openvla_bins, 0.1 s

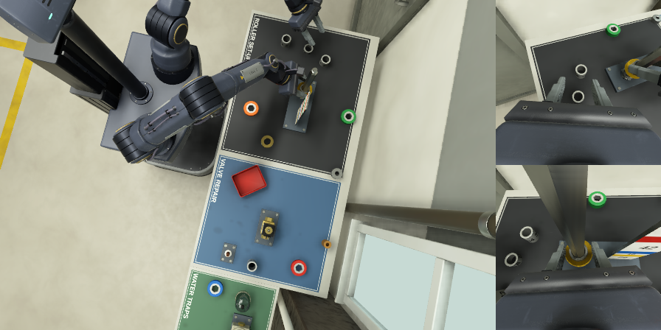R 211 -285 1205, 70 15 69, -12 99 -10, 50. L 249 -470 1184, 57 49 67, -60 80 -7, 51. Base. Camera 1252, 0 -9 -100

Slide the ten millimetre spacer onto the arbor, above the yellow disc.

128 128 128 128 128 128 117 128 128 128 128 128 128 117 128 128 128
